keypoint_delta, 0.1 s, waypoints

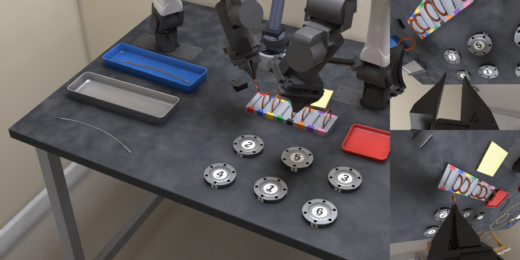R 90 849 1249, 31 92 -24, 95 -28 16, 1. L 167 809 1084, -47 87 16, 23 29 -93, 34. Camera 957, -3 63 78, 100 5 0

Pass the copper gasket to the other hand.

R489502498519492493509493496 L503501511480491507494491510
